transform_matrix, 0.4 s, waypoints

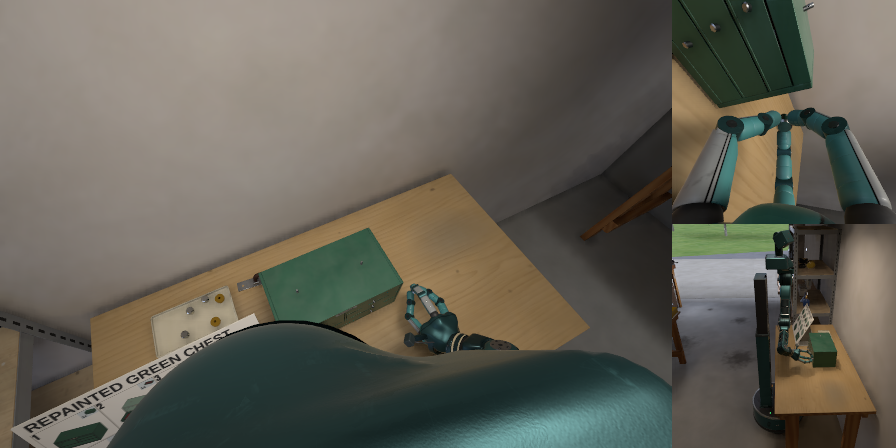R 258 -336 113, 96 -10 -26, 9 -76 64, 13, tips 0 -13 151, 12 7 152, -15 9 152. Base. Head -26 57. Camera 92 -30 876, 49 -23 -84, -43 -90 0
matrix: 0.261 0.093 0.961 0.258 0.637 -0.764 -0.099 -0.336 0.725 0.638 -0.259 0.113; gripper: 0.013; thumb: 0.000 -0.013 0.151; index: 0.012 0.007 0.152; middle: -0.015 0.009 0.152
base: 0.000 0.000 0.000
head: -0.447 1.001

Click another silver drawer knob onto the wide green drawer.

matrix: 0.147 0.068 0.987 0.239 0.526 -0.850 -0.020 -0.241 0.838 0.522 -0.161 0.052; gripper: 0.021; thumb: 0.000 0.012 0.135; index: -0.021 -0.011 0.125; middle: 0.019 -0.010 0.124
